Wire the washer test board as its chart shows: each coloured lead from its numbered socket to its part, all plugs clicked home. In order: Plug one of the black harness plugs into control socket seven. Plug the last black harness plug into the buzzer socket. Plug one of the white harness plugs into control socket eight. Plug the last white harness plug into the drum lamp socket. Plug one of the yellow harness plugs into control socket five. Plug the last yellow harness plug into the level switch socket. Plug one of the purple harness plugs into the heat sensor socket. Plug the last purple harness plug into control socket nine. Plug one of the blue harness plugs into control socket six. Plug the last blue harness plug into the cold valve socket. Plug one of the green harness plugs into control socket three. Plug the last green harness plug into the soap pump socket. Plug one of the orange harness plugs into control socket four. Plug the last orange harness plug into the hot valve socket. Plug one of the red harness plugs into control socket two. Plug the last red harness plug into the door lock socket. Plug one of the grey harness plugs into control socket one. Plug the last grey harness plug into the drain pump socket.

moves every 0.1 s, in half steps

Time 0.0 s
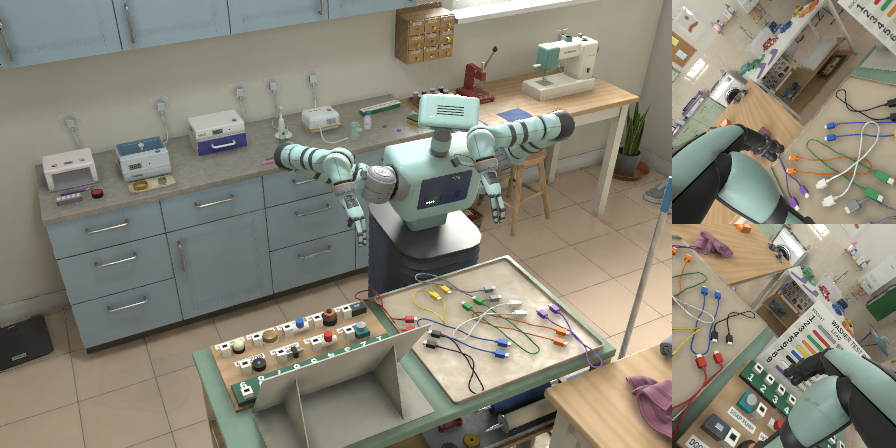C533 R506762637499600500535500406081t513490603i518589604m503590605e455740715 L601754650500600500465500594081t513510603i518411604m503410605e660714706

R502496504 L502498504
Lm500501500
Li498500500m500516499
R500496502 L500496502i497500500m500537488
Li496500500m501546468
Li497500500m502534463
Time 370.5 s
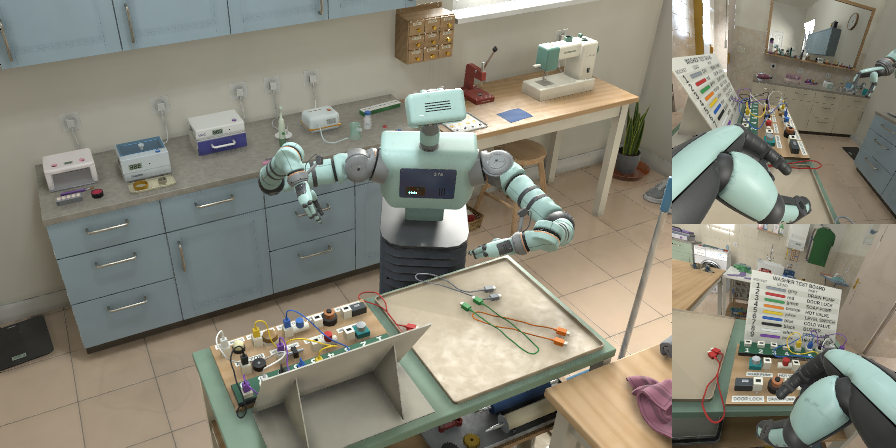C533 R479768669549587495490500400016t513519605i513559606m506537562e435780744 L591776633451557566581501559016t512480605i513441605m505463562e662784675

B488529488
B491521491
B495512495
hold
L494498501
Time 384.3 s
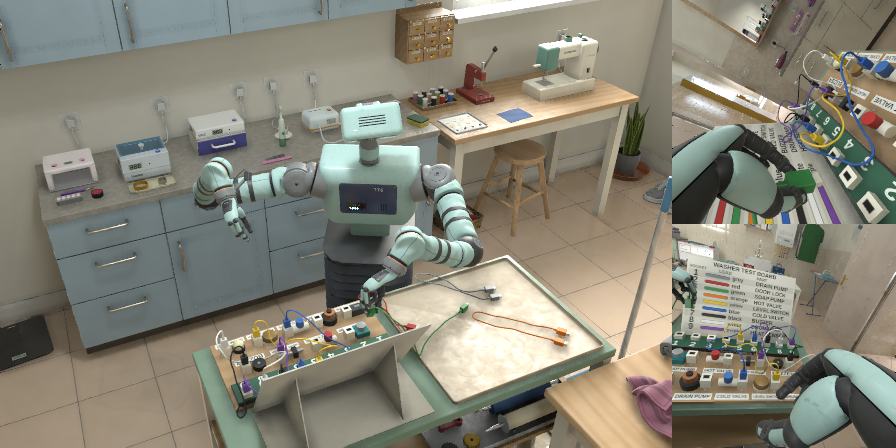C533 R428768648550587495489500401016t513519605i513559606m506537562e385780724 L513788581495595470587519545005t513472605i516448606m506462553e586785644

L442574466486500496500
L463578477490502499500
L483568490t504479492
L496552497
L500528500t504482494i499518493
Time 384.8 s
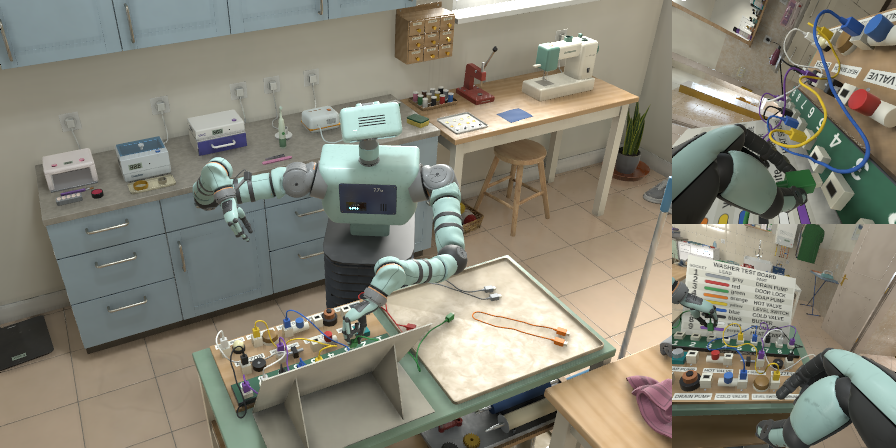C533 R428769648550587495489500401016t513519605i513559606m506537562e385780723 L503806575497593464588520543005t513472605i516448606m506462553e577793646

L502506502498500500500t503488496i498512496
Lt503490497i500509497
Lt501490497
L502498502
L502500502494506497500t499491497i501508497
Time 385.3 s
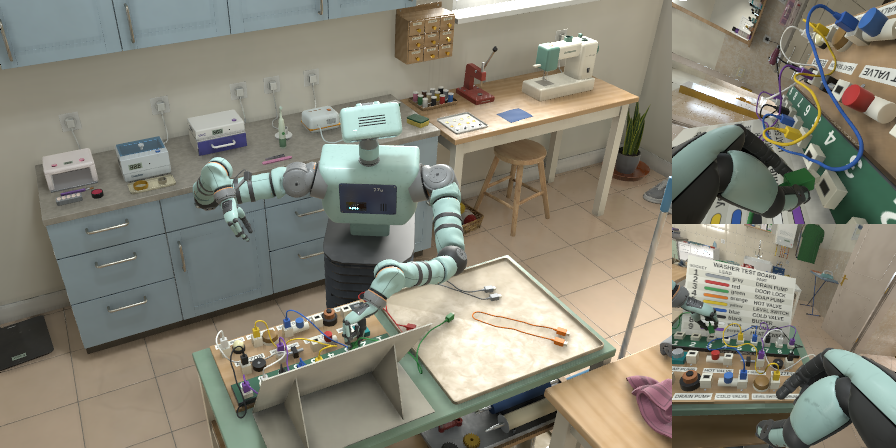C533 R428769648550587495489500401016t513519605i513559606m506537562e385780724 L503809575497593463588520543006t517473605i513447605m506462553e577794646

L504502503491510493500t499492498i501508498
L504502503489512490500t498493498
L504504503489512490500i501508498m500501501
L504504503493508495500i501507498
L504504503
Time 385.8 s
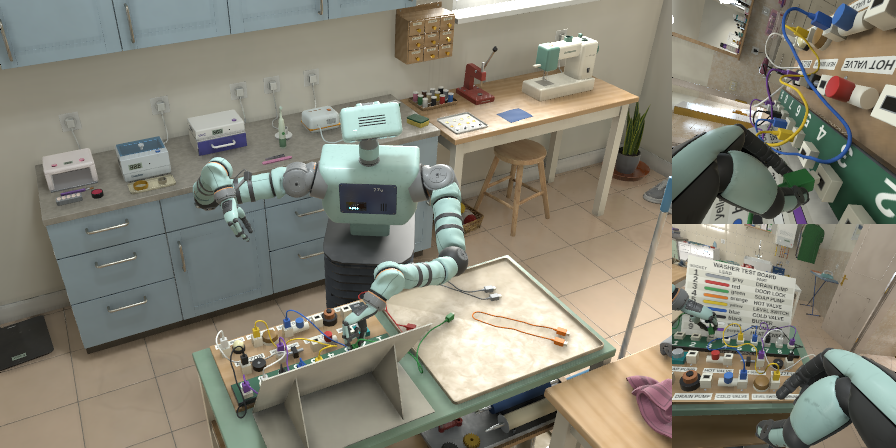C533 R428769648550587495489500401016t513519605i513559606m506537562e385780723 L503811574500589455593517533006t515473605i513447606m506463553e578795647

Lm500500501
L506498503
L508496503502500498500t499494498m500500501
L506496501503502494500
L501498496506502485500m500500501
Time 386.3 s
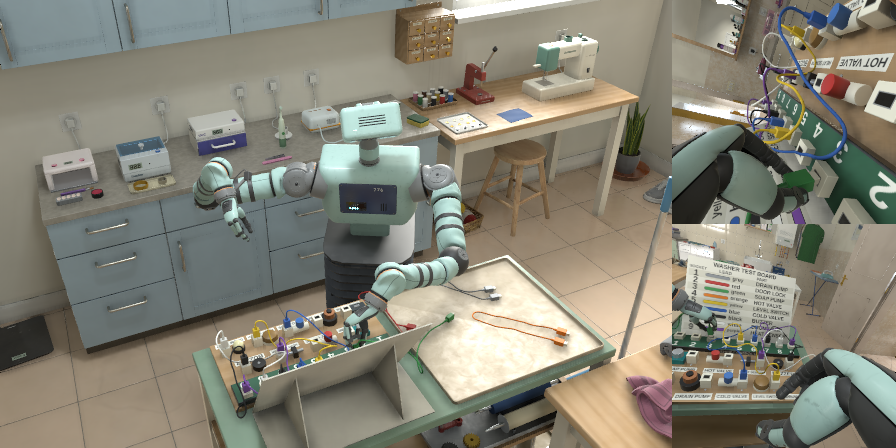C533 R428768648550587495489500401016t513519605i513559606m506537562e385780723 L504811574500590456593515532006t515473605i513447605m506463554e578794646

L495498495509502479500
L494496497508502483500t499493498i501508498
L498496498503500490500i501507498
L500498502495500493500
L501500508487500492500
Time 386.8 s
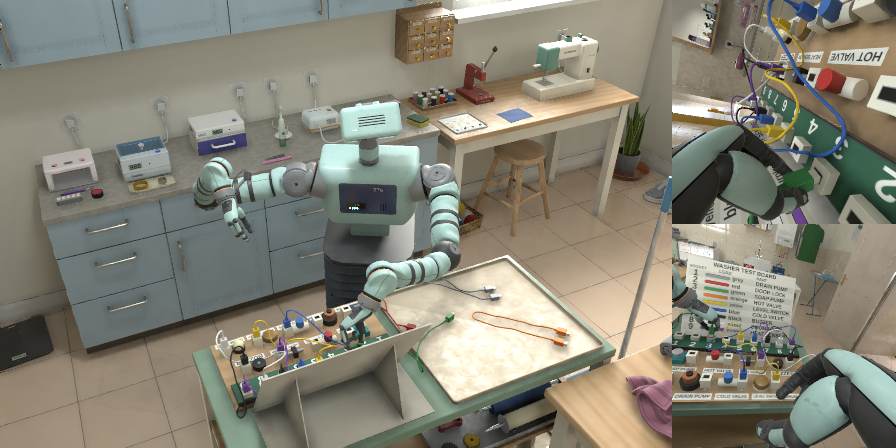C533 R427769648550587495489500401016t513519605i513559606m506537562e385780723 L503811573513590459595501532006t514473605i513447605m506463555e572789645

L498500512481500491500
L496502512479500491500i501508498
L496504512481500491500t500492498i501509498
L498506512485498494500t501491498i502510497m500500499
L501504508490500497500t502490497i502512496m500499498
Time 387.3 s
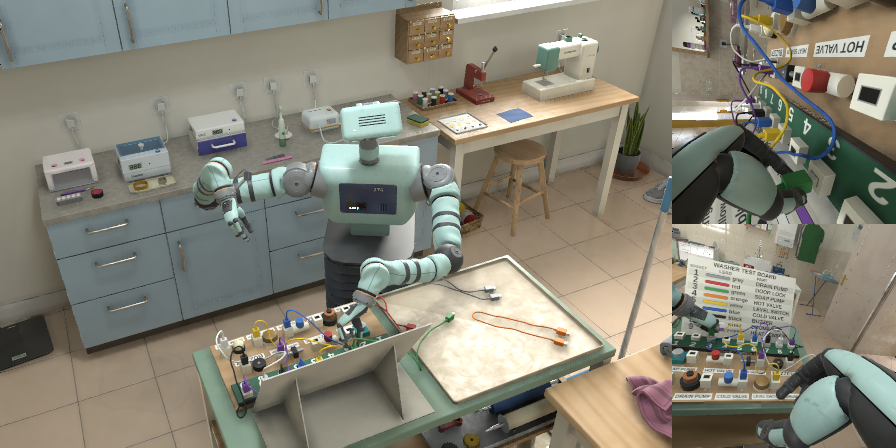C533 R428768648550587495489500401016t513519605i513559606m506537562e385780723 L502812575520581445595499532005t513473605i513447606m506463555e575792646

Lt502488497i502513496
Lt502487496i502513496
hold
L502502500500498502500t502484494i503517494
L504506503491498507500t504474489i505526488m500500501
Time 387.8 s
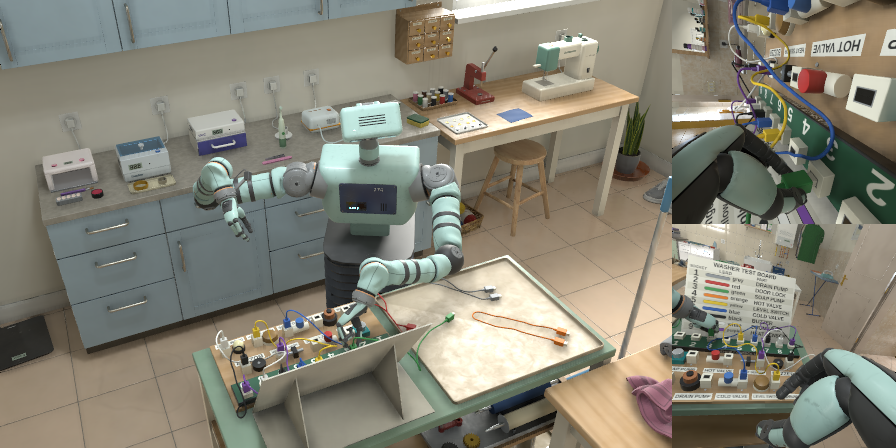C533 R428768648550587495489500401016t513519605i513559606m506537562e385780723 L502812575520580443595499532005t513472604i513447605m506462553e575793646

L503508504486498512500t505467483i507532482
L506508503491498509500i507532482m499500500
L506510501i507532482m500500499
L504510503
L502510502500500500500
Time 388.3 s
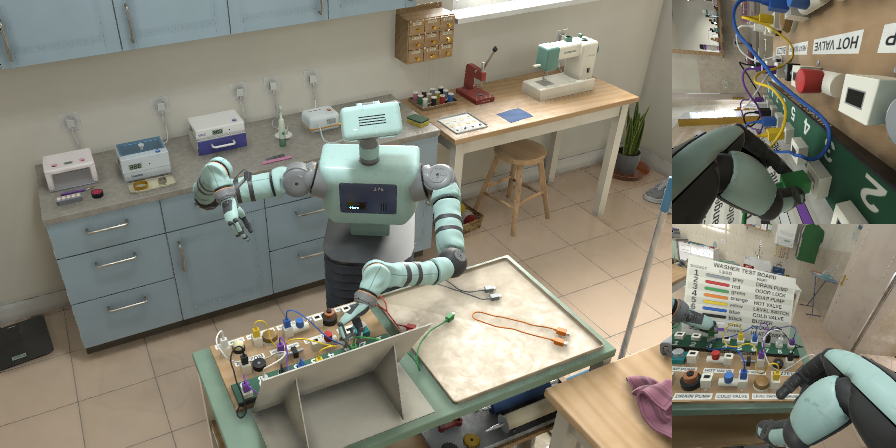C533 R428768648550587495489500401016t513519605i513559606m506537562e385780723 L503813576516576438594507533004t512471604i513448605m506462553e578797647

L502512500
L502512500
L502514498
L503516496
L507516495
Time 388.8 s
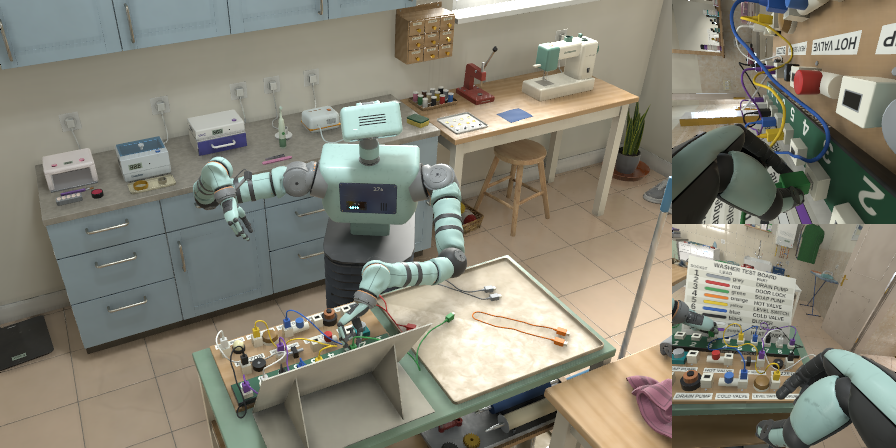C533 R428768648550587495489500401016t513519605i513559606m506537562e385780723 L502813576516576437594508533004t511471604i513447605m506462553e578797648

L508518497
hold
L506512501
L506512503
L506514503
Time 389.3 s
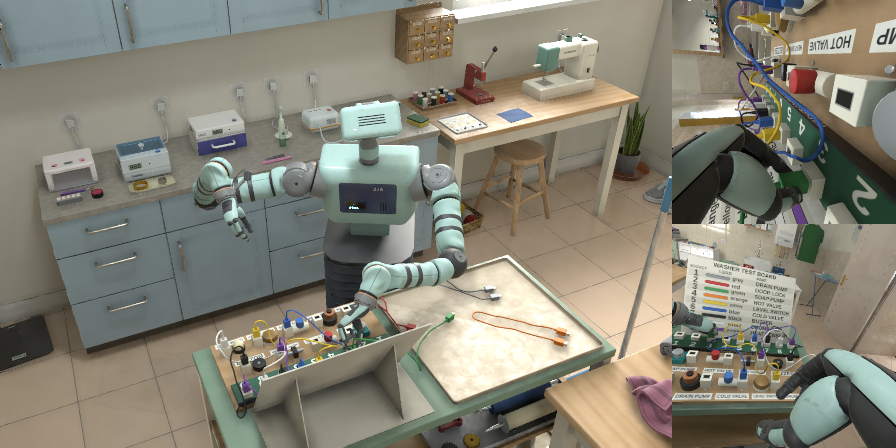C533 R427768648550587495489500401016t513519605i513559606m506537562e385780723 L503815576516576437594508533003t510470603i513446605m506462553e578798648

L504512501
L504512499
hold
hold
L504504501t506476489i506528487
L502496502t505482493i504522491
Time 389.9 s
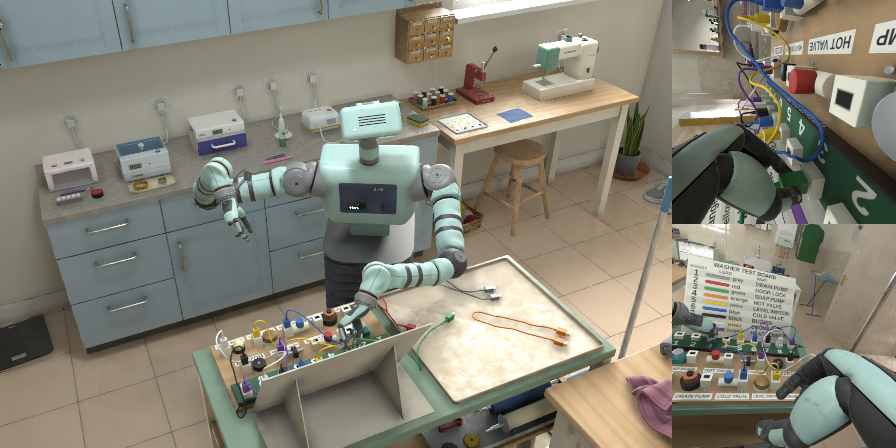C533 R428769648550587495489500401016t513519605i513559606m506537562e385780723 L503814576516576437594507533003t510470603i513446605m506462553e578798648

L502492502t504485495i503519494
L502492502t503488496i502515495
Lt502490497i502513496
Lt501494499i501508498
L504494503t501495499i501507498m500500501
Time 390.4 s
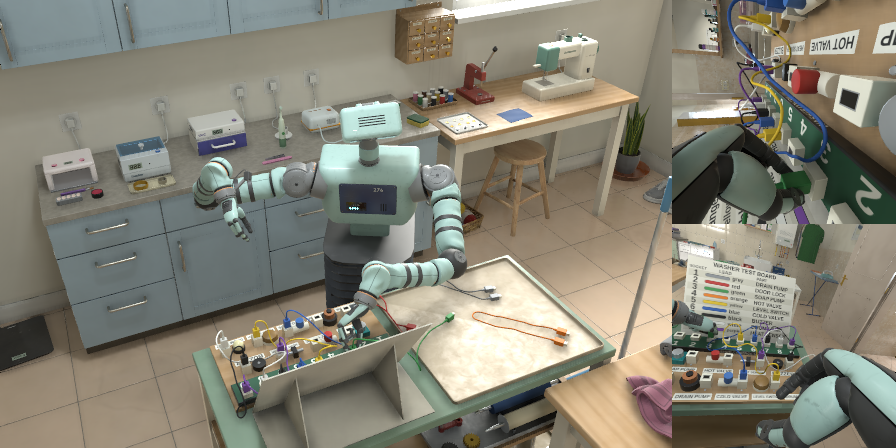C533 R428768648550587495489500401016t513519605i513559606m506537562e385780723 L502814576517576438594507533005t511472604i513446606m506462553e578798648

Lm500501502
Lt501496499i501505499
Lt500499500i500502500m500500499
Lt500501500i499500500
Li500499500
Lt499502500i500499500
Lt499503500i500498500
Lt500507500i500495499m500500501
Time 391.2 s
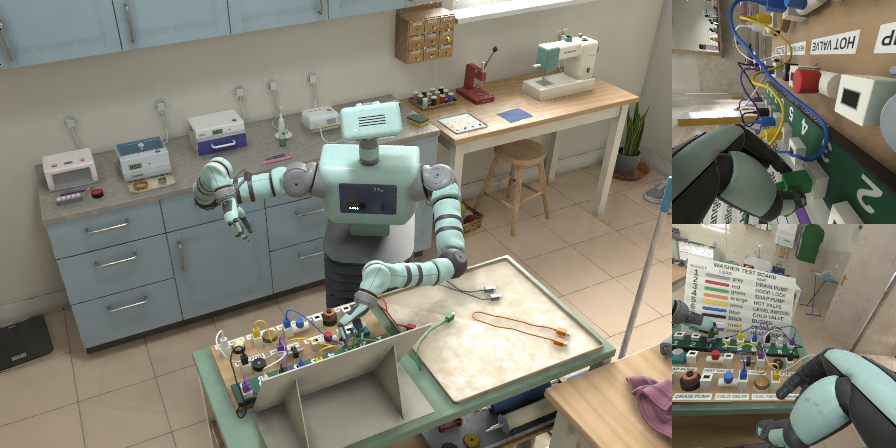C533 R428768648550587495489500401016t513519605i513559606m506537562e385780723 L503814576516576438594507533009t511474605i512443606m506462553e578797648

Lt501506500m500500505
Li500499500m500502506
Li500501500m500501506
Lt501501500m499500505
hold
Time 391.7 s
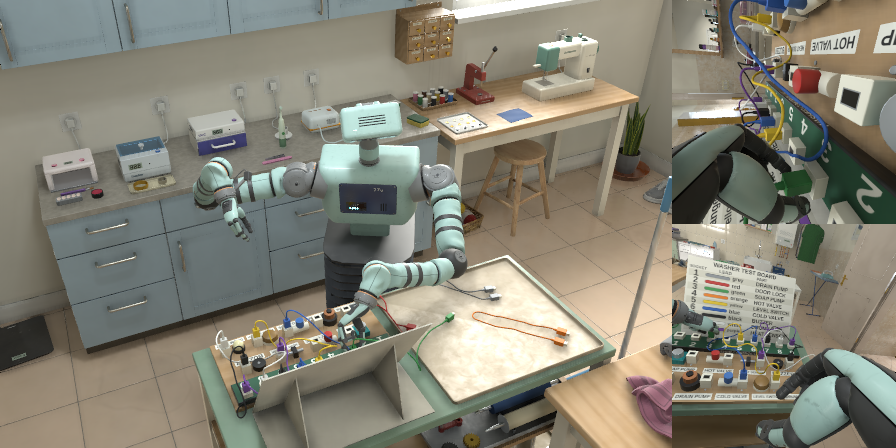C533 R428768648550587495489500401016t513519605i513559606m506537562e385780723 L503814576516576438594507533015t512480605i512441606m506464560e578797648

R506498501 L501494506
R527504495500494500500 L500478518m500500501
R550510490500488500500 L502458531502498502500
R575516484498484498500e507506461 L512438544509492505500
R594522476498480498500e514512439 L527424552515486506500
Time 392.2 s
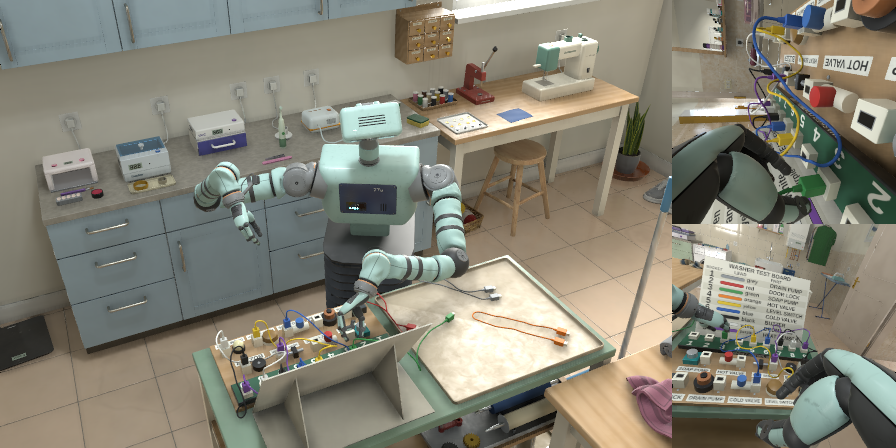C533 R435771646550587498495501400016t513519605i513559606m506537562e386779719 L503808581516577439593508535016t513481605i512441605m505464562e580796647

R604524473498478498500e522516424 L548420549523478509500
R611526472499478496500e529522417 L567422545530470514500
R613528471499480496500e538528412 L583434543532466516500
R615528471498480498500e549532408 L593446543532466518500
R615526473498480498500e558534409 L599454545532466520500
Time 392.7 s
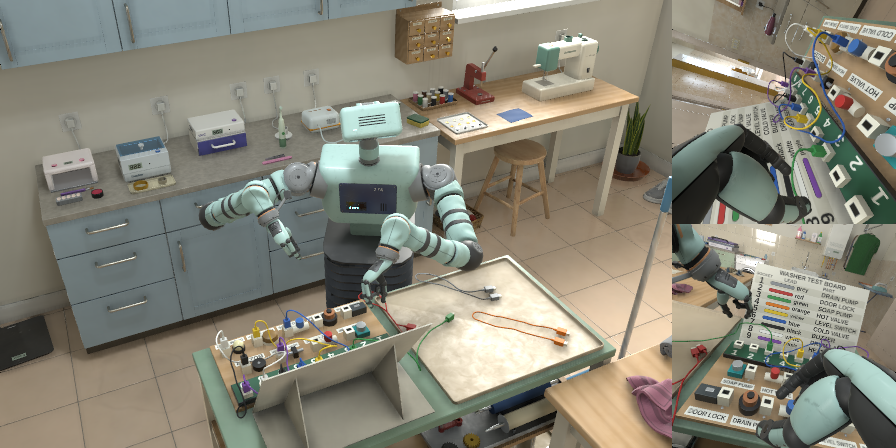C533 R467780637551586509518500402016t513519605i513559606m506537562e394784696 L522788595517593467579508561016t513481605i512441605m505464562e590788646

R615526473501482496500e568536412 L603462548531466522500
R615528473501482496500e576536417 L605468548529468524500
R615528473498482498500e581534424 L605472548527468526500
R615528473498482498500e588532433 L606476550527468528500
R615528471498482498500e592530442 L606476550525468527500
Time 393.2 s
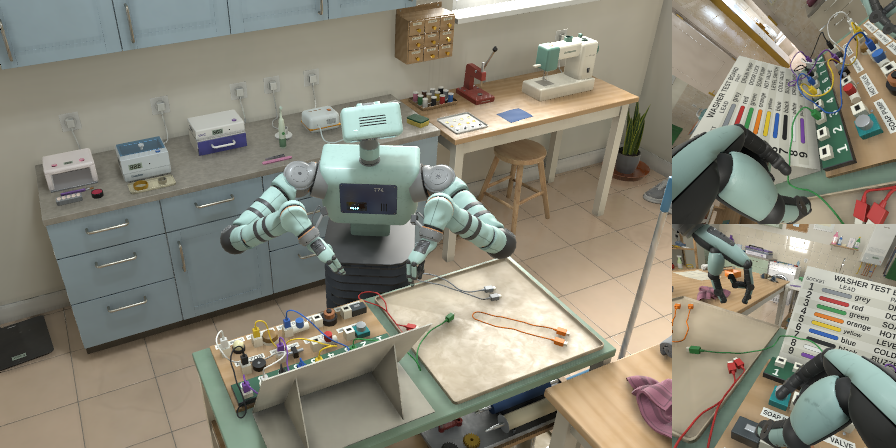C533 R498788629550585519535501406016t513519605i513559606m506537562e415792675 L549781609499600494555506583016t513481605i512441605m505464562e616783654

R615528473498482498500e596528448 L606476552522470529500
R613528473498482498500e597526456 L606478552522470531500
R611528472499482496500e600520463 L606476552520468533500
R611528472499482496500e603514469 L602472552518470533500
R611528472498482498500e606508476 L594472549514472530500
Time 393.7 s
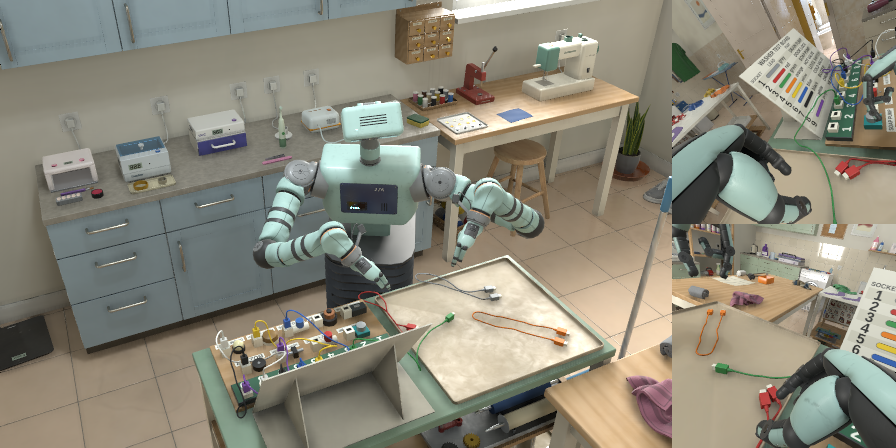C533 R529796621547584529552500414016t513519605i513559606m506537562e441797663 L577774623469595506528503596016t513481605i512441605m505464562e641781679

R611528472498482498500 L585472546510474528500
R611530472499482496500 L568474537509478523500
R608534474499484496500e599474487 L549480527506484517500e513514538
R595544480498486498500 L526488516503492508500
R578552490498490498500
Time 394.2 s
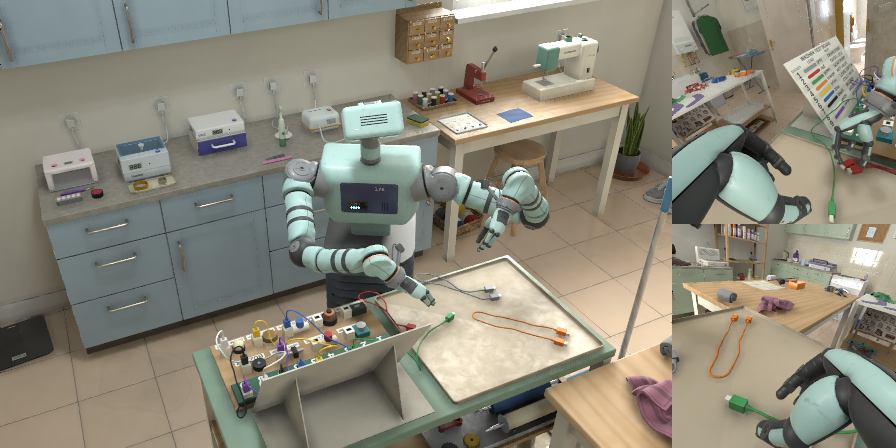C533 R558806614542583537566500425016t513519605i513559606m506537562e468793659 L593769631450586505511501599016t513481605i512441605m505464562e648785694

R552552501498494498500
R527544508
R511524508
R501506504
hold
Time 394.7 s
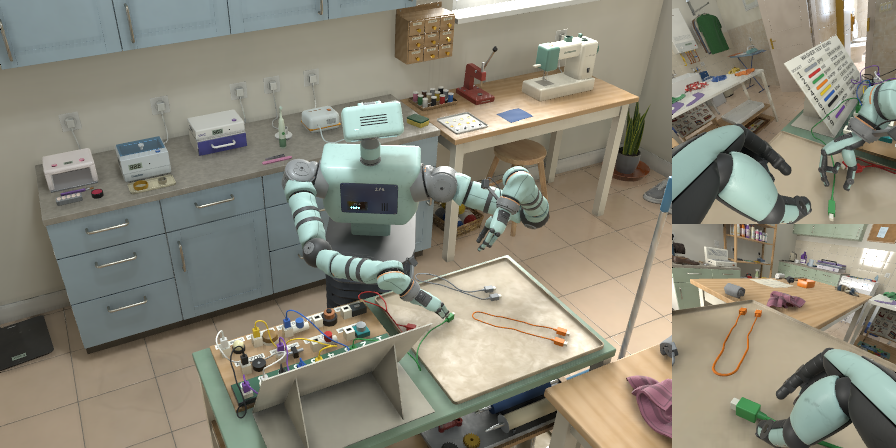C533 R566816614542583538568499427016t513519605i513559606m506537562e476795662 L593769631450587505510500599016t513481605i512441605m505464562e648785694

hold
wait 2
L496496503
R496496503 L494496503
hold
R496496501
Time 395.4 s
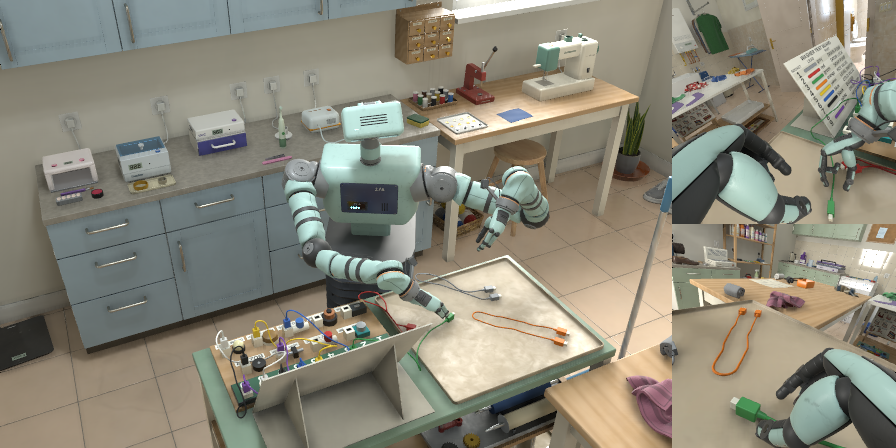C533 R566816614542583538568499427016t513519605i513559606m506537562e476796662 L593769631450586505511500599016t513481605i512441605m505464562e648784694

hold
hold
R507506505498500502500t500502500i500498500
R515516508
R519520511496498501500e516496502
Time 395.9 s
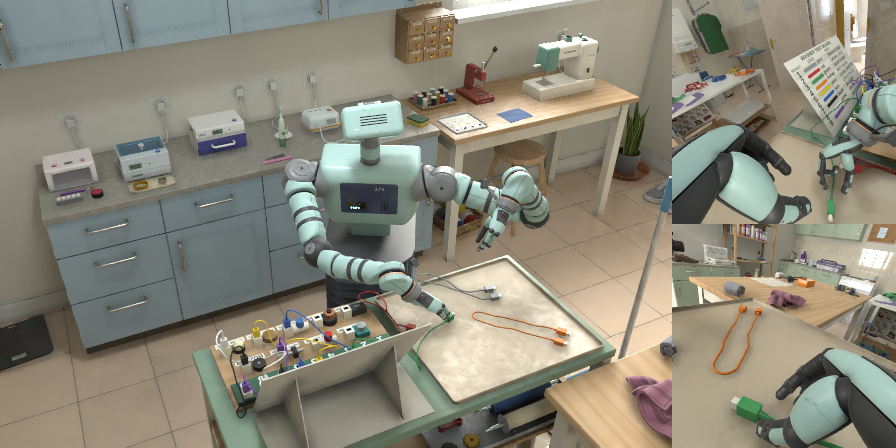C533 R568818615541583537568499427014t513521605i513558606m506537562e478796662 L593769631450586505511500599016t513481605i512441605m505464562e648784694

R519520509t499501500e510490497
R515520510e506492497
R509520511e504496499
R505514511e504498503
R503508508
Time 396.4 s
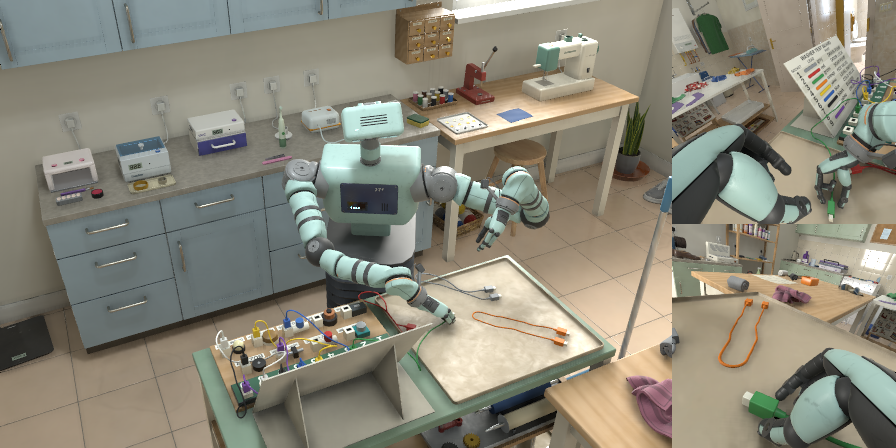C533 R572825617540584536569498427013t513521605i513558606m506537562e478795662 L593769631450586505511500599016t513481605i512441605m505464562e648784694

R501502506
hold
Rt500503500i500495500
Rt500506500i500493500
Ri500493500
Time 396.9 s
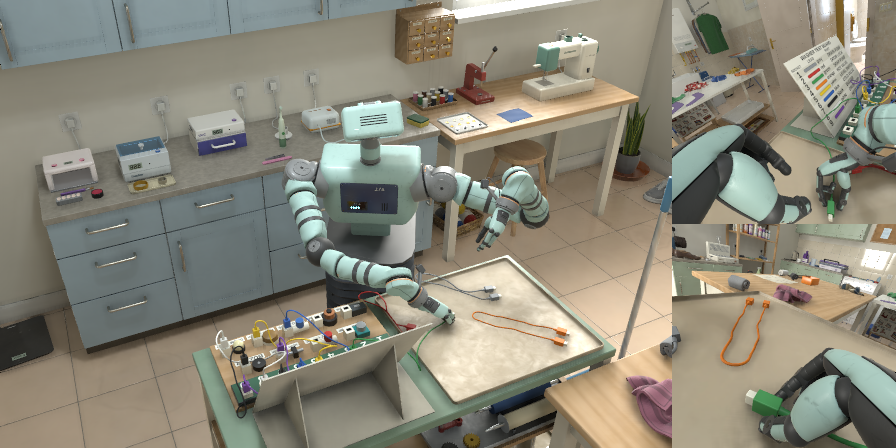C533 R572825617540584536569499427007t513525605i513553606m506537562e479795662 L593769631450586505511500599016t513481605i512441605m505464562e648784694

Rt500506500i501492500
Rt500506500i501492500
Rt500504499i501495498
Rt500508497i501491496m500500499
Rt500512496i502488495m500500497
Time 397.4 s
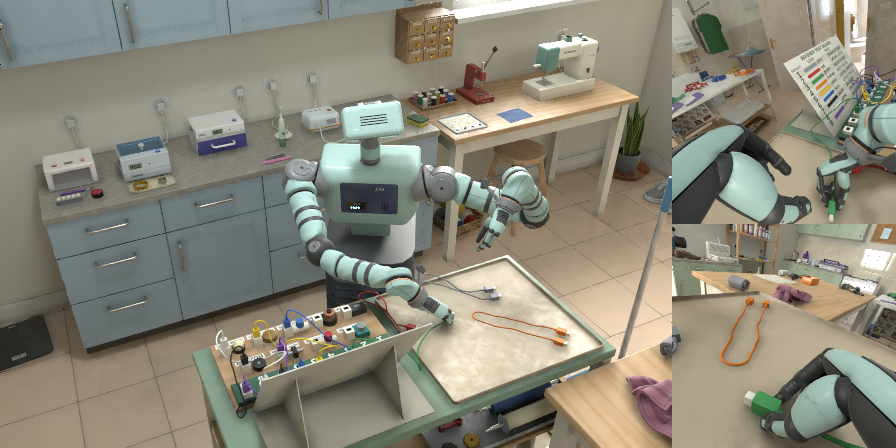C533 R572825617540584536569499427004t513527605i513549606m506537562e479795662 L593769631450586505511500599016t513481605i512441605m505464562e648784694

Rt500508497i501493497
R497492504t500506498i501495498m500500497
R497486504i501494498m500500497
R497476504
R499468504m500500497
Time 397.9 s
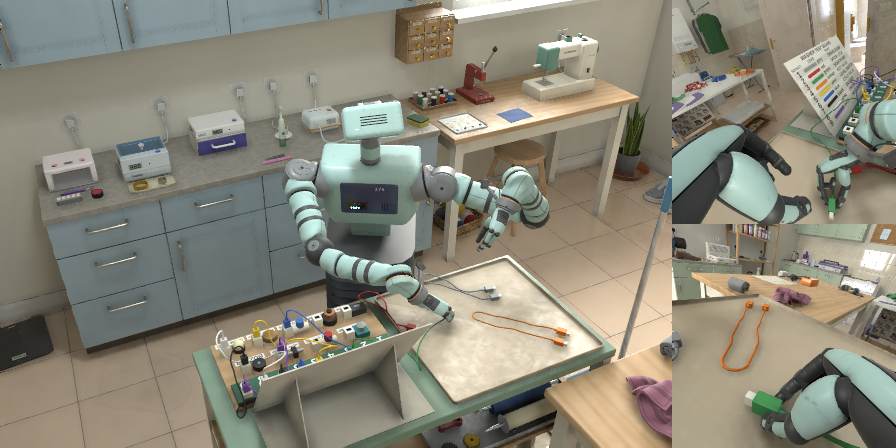C533 R572822617540584536569498427004t513527605i513549606m506537557e478794661 L593769631450586505511500599016t513481605i512441605m505464562e648784694

R499466504
R498468502
R498478502
hold
hold
hold
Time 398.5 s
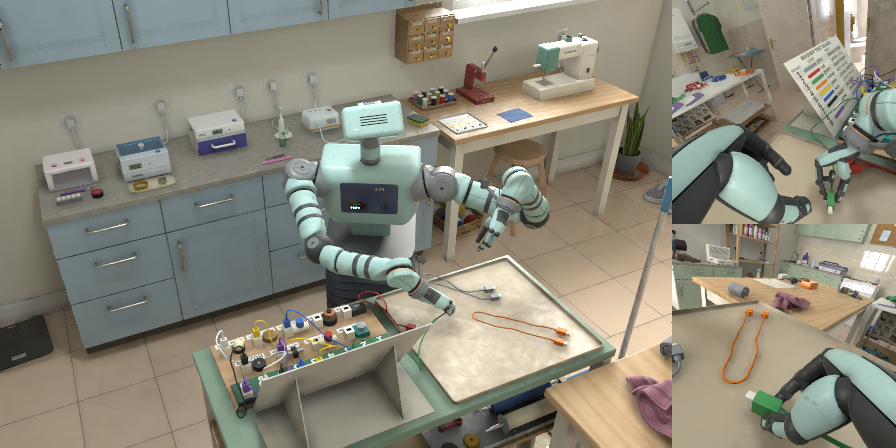C533 R572817617540584536569498427004t513527605i513549606m506537555e478791660 L593769631450586505511500599016t513481605i512441605m505464562e648784694

R497472504t501509497i501491497
R496444503498498502500t501510497m500500499
R492418501496496503500i502490497m500501498
R484402498495492505500
R473396494491482509500
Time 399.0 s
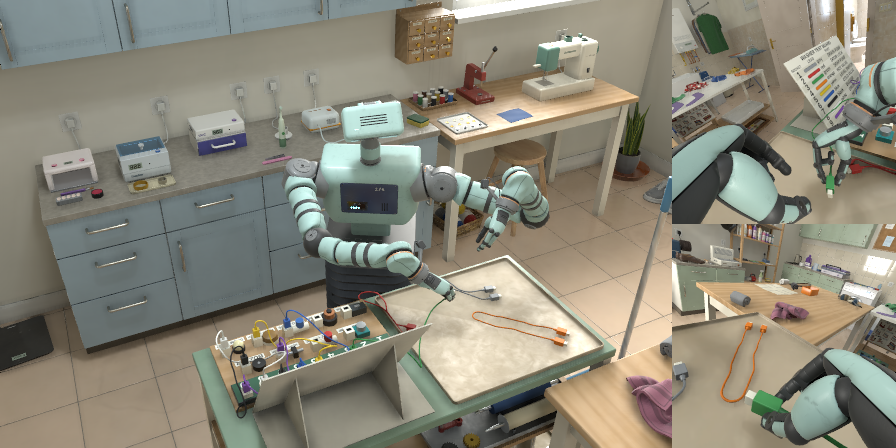C533 R571801617537586535571498430004t513527604i514549606m506538554e478782658 L593769631450586505511500599016t513481605i512441605m505464562e648784694

R459400489484472514500m500500499
R448420485478466517500t501510497i501489496
R438442482474464517500t501512496i501487495
R432460479474464517500t502515495i502485494
R428474478472462516500t502517494i503484493
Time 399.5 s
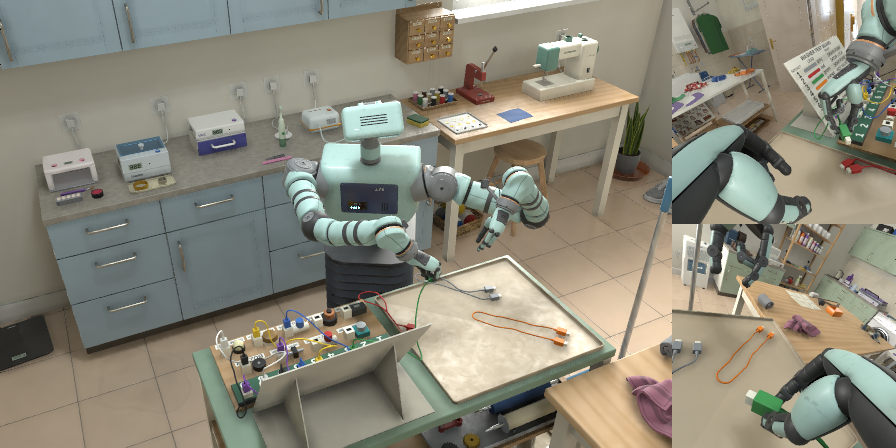C533 R555783611514596524589498455003t513527604i513549606m506538553e477766656 L593769631450586505511500599016t513481605i512441605m505464562e648784694

R424482478470462514500t502518493i503482492
R422488478470462510500t502520492i504480491
R418494477469462508500
R418498479467462506500t505519493i498480490
R416502479467464504500i502480491
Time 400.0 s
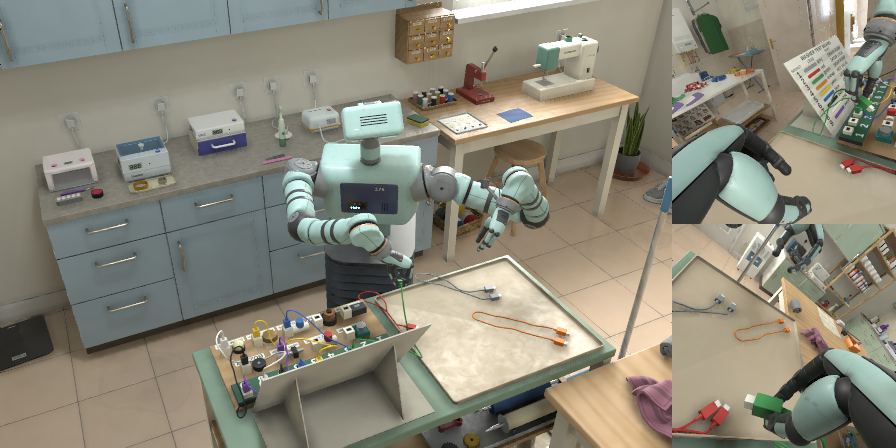C533 R534781603501600496600498491003t511528604i513548605m506538553e466767654 L593769631450586505511500599016t513481605i512441605m505464562e648784694

R418508477469464502500
R418518477469462502500
R418526477468462498500
R420546477469464494500t504518493i502483492
R426568480473466494500t504520492i503481491
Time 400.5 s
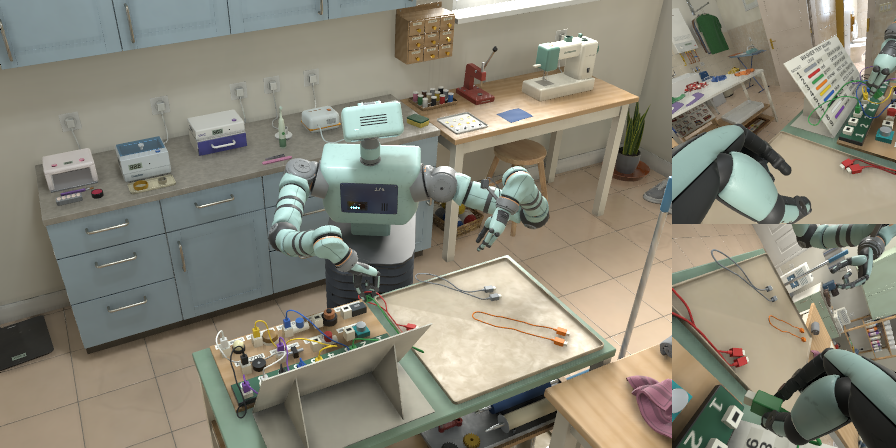C533 R512788595510594467596499526003t514528604i515548606m506538553e451778656 L593769631450586505511500599016t513481605i512441605m505464562e648785694

R443580486478474495500t504517494i502483493
R463584491486484496500t502511497i501490497
R480572497492490499500t501509497i500491497
R492552501496496499500i497490496
R496526501
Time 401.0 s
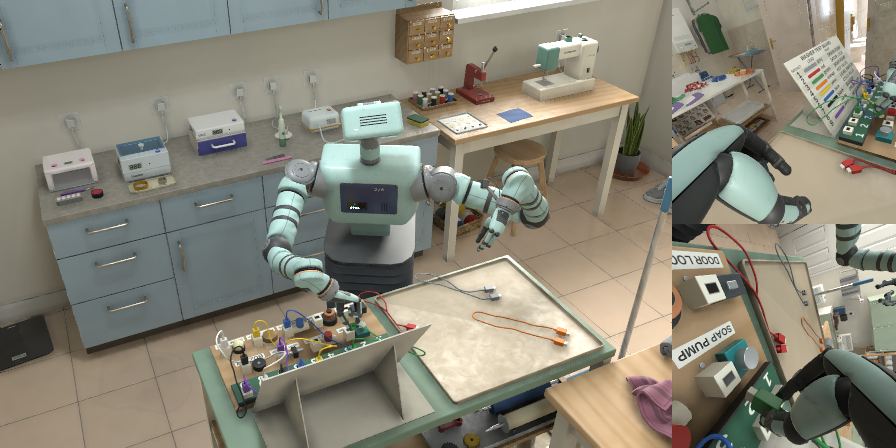C533 R503809592518589458591500541003t515527604i513549606m506538553e446792660 L593769631450586505511500599016t513481605i512441605m505464562e648785694

Ri502491497
hold
R499496504
R499500504t500509498i501491497
R502510502t500508498i501492497
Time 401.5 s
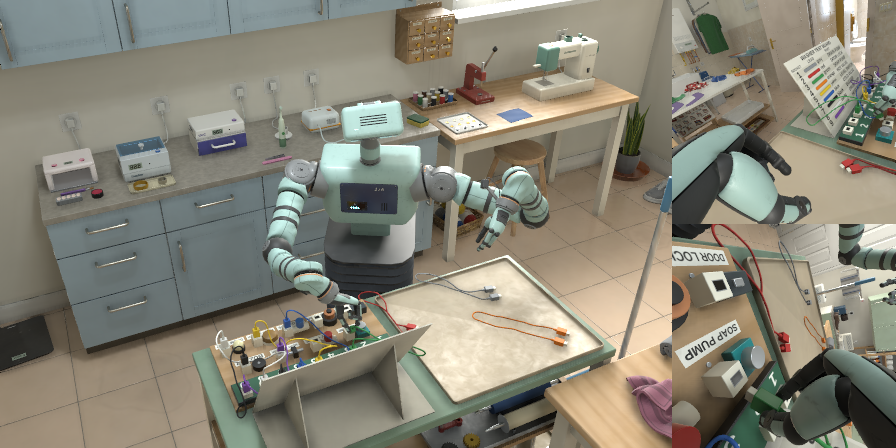C533 R503810592518589458591500541004t515527604i514549606m506538553e446793660 L593769631450586505511500599016t513481605i512441605m505464562e648785694

R504520503t500507498i501493498
R499516506m500500501
R494508511t500506498i500494498
R492498515m500499502
R491492519t501505499
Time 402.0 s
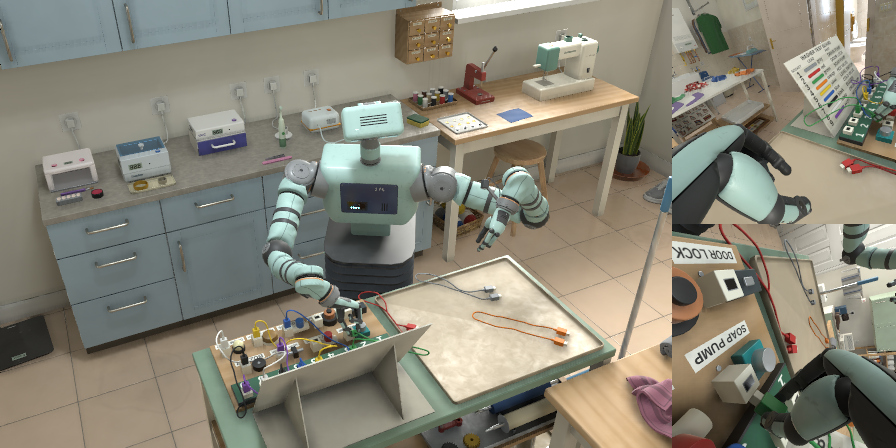C533 R503814593518589458591500541004t514527604i513549606m506538554e445796662 L593769631450586505511500599016t513481605i512441605m505464562e648785694

R492490517
R492488513i501494498m500500501
R494490513t502507498i501493498
R494492513t502506499i501495499
R494492513t501506499
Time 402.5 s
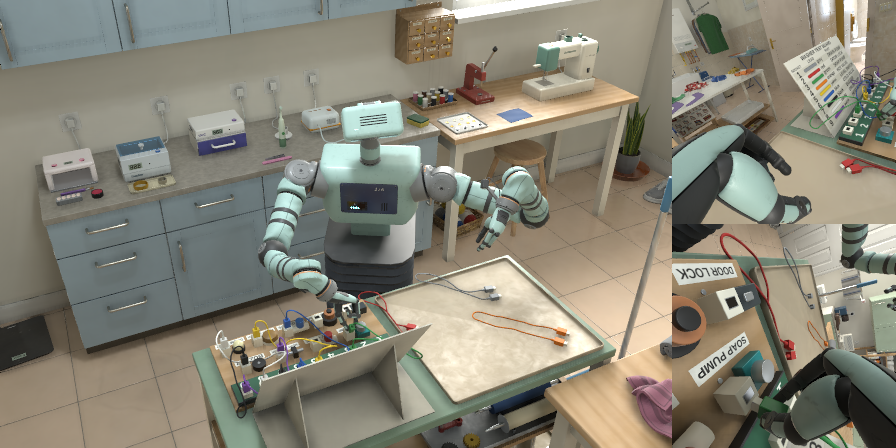C533 R502812596518589458591501541004t514527604i513549606m506537555e442797663 L593769631450586505511500599016t513481605i512441605m505464562e648785694

R494492511i501494498
R495494507
hold
R500488500
R500480498
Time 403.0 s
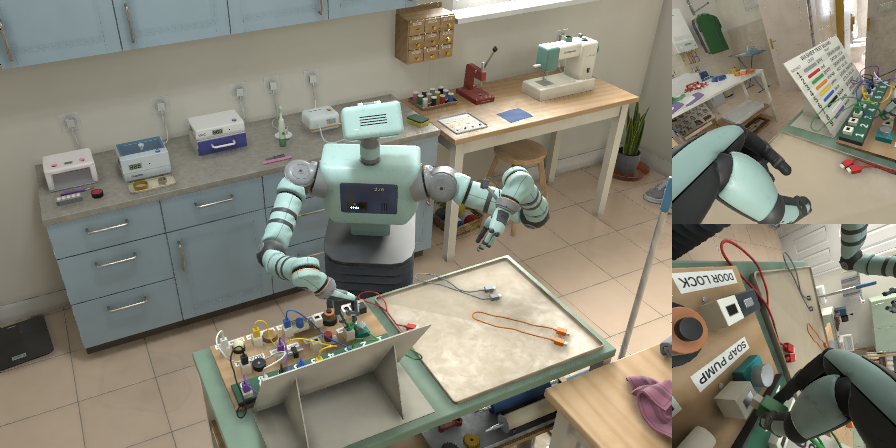C533 R501810597518589458591500540004t514527605i513549606m506537555e441797663 L593769631450586505511500599016t513481605i512441605m505464562e648785694

R500480500
R500484502
R498490502
hold
hold
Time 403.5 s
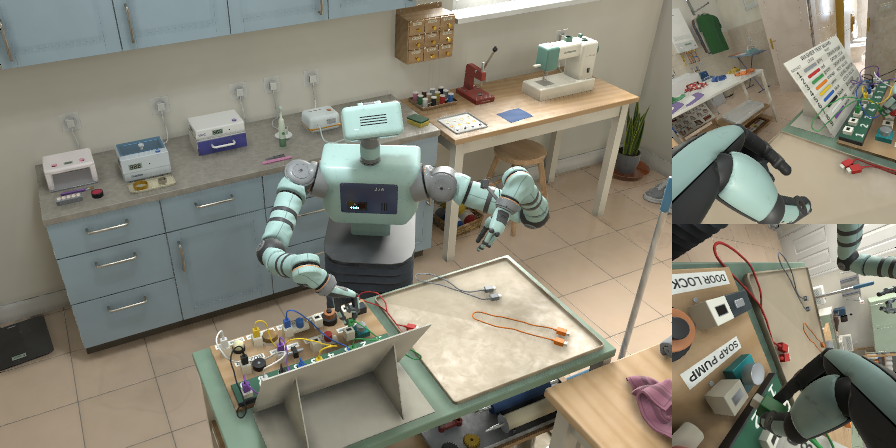C533 R501808597518589458591500541004t514527605i513549606m506537555e441795662 L593769631450586505511500599016t513481605i512441605m505464562e648785694

hold
hold
R499472504t500509497i501491497
R501444504502502500500t500510497m500500499
R509420507508506501500t500510497i502490497m500501498
R519406513514512504500
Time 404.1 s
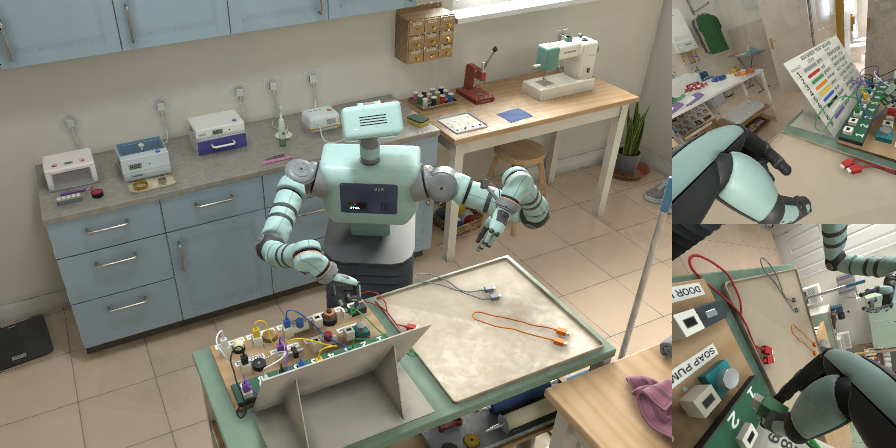C533 R503795598516591462593500537003t514527605i513549606m506538554e442788660 L592769631450586505511500599016t513481605i512441605m505464562e648785694

R534412521525520507500
R549430529533526508500m500500499
R558452532537530509500
R560472534537530507500t500511497i501489496
R562484534538530503500t500510497i501490496
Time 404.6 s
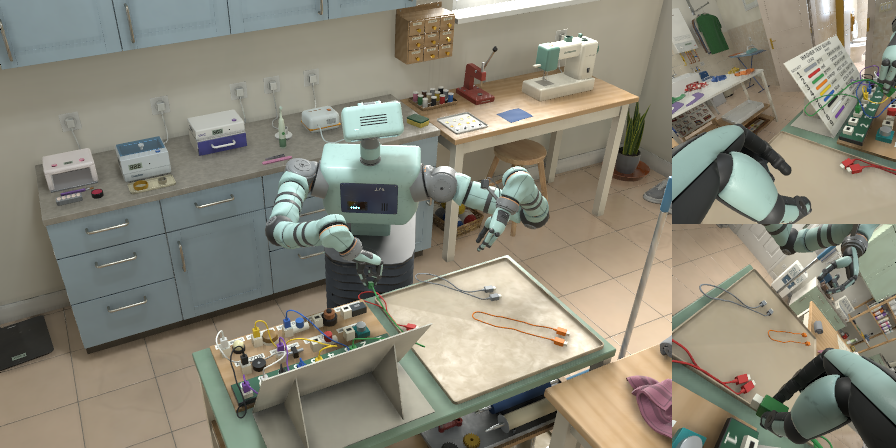C533 R517781606502600491599499512003t514527605i513549606m506538553e451770655 L593769631450586505511500599016t513481605i512441605m505464562e648785694

R564492537538532499500t501511497i502489496
R564504537539532497500t501513496i502487496
R562518536539530497500t501515495i502485495
R560542536537530495500t502517494i503483493
R556566534535530493500t502519493i504481492
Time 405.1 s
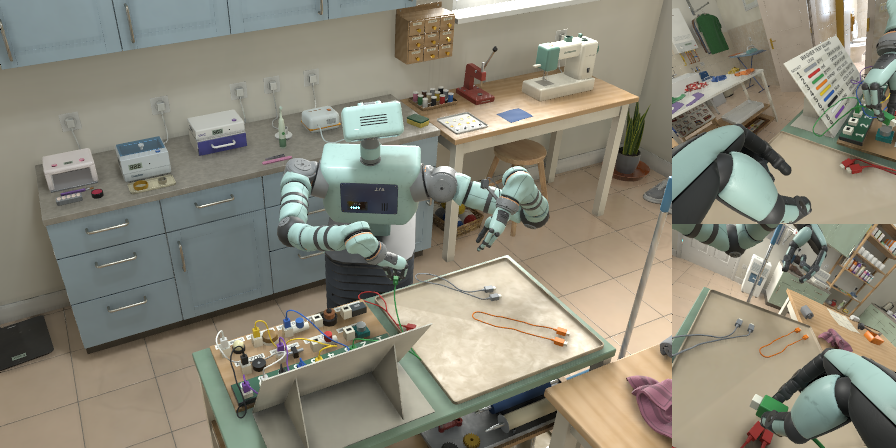C533 R535788617506596527598499481003t514528605i515549606m506538553e459771654 L593769631450586505511500599016t513481605i512441605m505464562e648784694

R545588528529524492500t502520492i503479491
R531602522521518493500
R520602515513512494500i504480491
R513594512509508495500
R507576509t501517494i503482493
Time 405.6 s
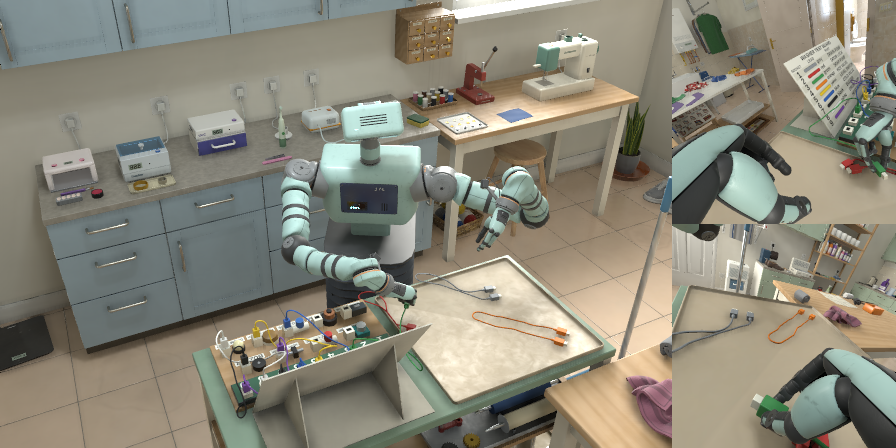C533 R543815621516590541595498468002t514528604i513549606m506538553e461790658 L593769631450587505511500599016t513481605i512441605m505464562e648784694

R501554504500502498500t501511497i502488496
R499528504t501509497i502490496
R497506504500500500500
hold
Ri501490497
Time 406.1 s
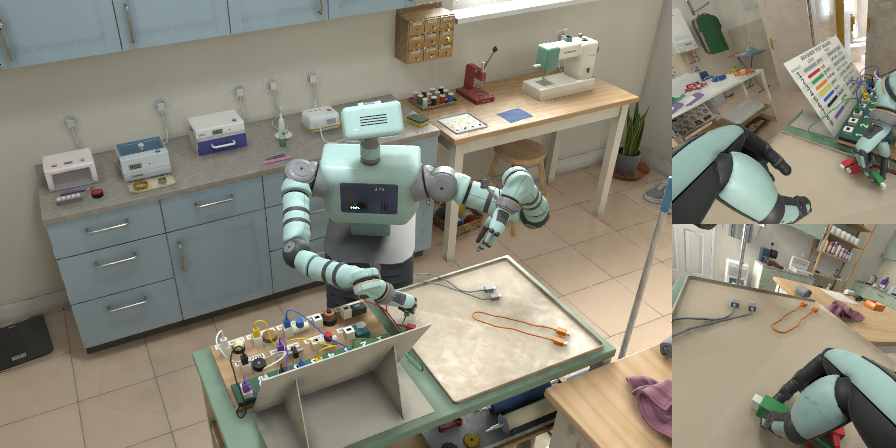C533 R543821622516590541595498468004t514527604i514549606m506538553e461794659 L593769631450586505511500599016t513481605i512441605m505464562e648784694

R498498502
R498506502
R498514502
R498514502500500502500
R498506502
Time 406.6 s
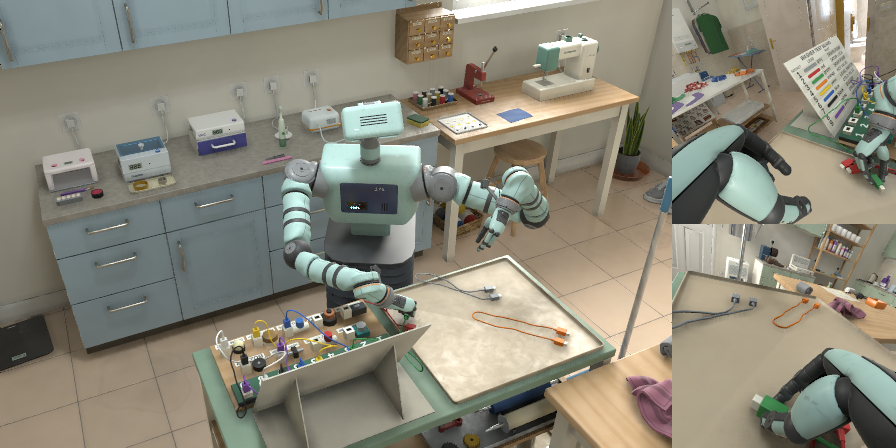C533 R543824621515590541595498468003t514527604i513549606m506538553e462795660 L593769631450586505511500599016t513481605i512441605m505464562e648784694

R498500502
hold
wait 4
Rt500505499i501495499
Rt499500500i500499500
Rt500499500i500501500
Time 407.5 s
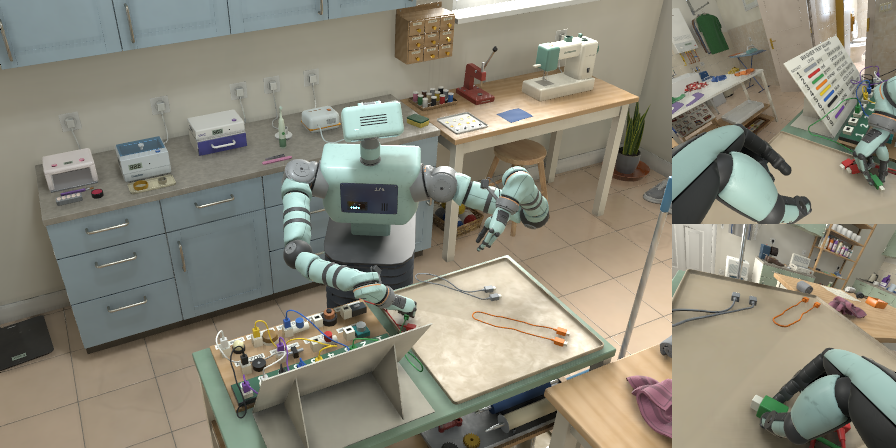C533 R543824621515590541595499468005t514527605i513550606m506538553e462795660 L593769631450586505511500599016t513481605i512441605m505464562e648784694

Rt500498500i500501500
Ri500502500
Rt500497500i499503500
Rt500492500i500509499m500499503
Rt500494500i500508499m500498504
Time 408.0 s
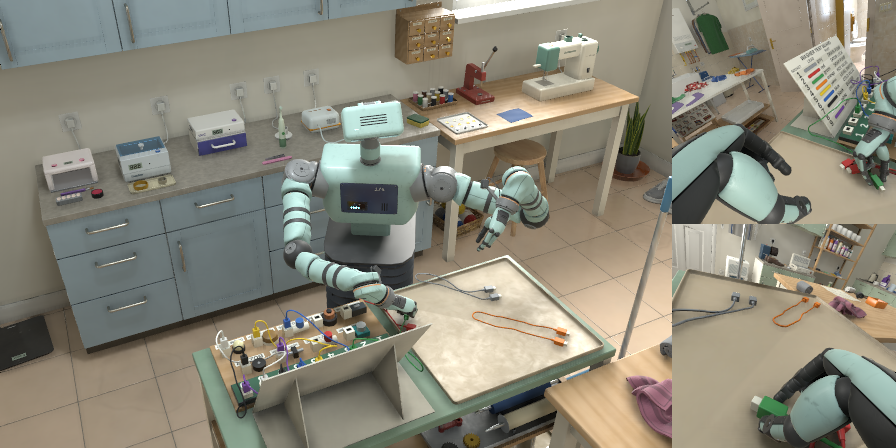C533 R543824621515590541595499468011t514522605i513554606m506537554e462795660 L593769631450586505511500599016t513481605i512441605m505464562e648784694

Rt499497500i500505499m500499506
Rm500500505
Rm499501505
hold
hold
